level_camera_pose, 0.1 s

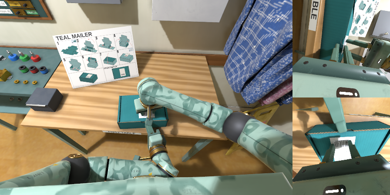R 7 560 313, -2 99 17, -97 1 -22, 42. L 7 577 255, -28 24 93, -1 -97 25, 15. Base. Camera 1455, 0 82 58, 100 0 0
R502640328498599517403501478042 L502644314472524593499403525015 B500500500

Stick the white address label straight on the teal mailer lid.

R508628331497599517403501478066 L492639311471524593499403525055
